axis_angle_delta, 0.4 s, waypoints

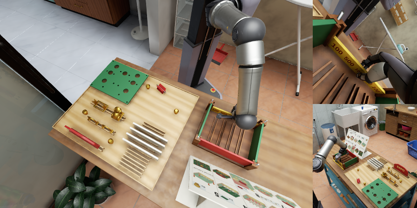R 440 -284 41, 1 7 -100, -49 87 5, 15, tips 12 25 105, 21 53 105, 6 53 105, -9 34 52. Base. Camera 521 -757 748, -42 24 -88, 53 85 -3

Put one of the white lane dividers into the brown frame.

position: 0.0 -0.1 1.2; gripper: 1.5; thumb: 0.1 0.0 0.0; index: -0.1 0.0 0.0; middle: 0.0 0.0 0.0; ring: 0.0 0.0 0.2
base: 0.0 0.0 0.0
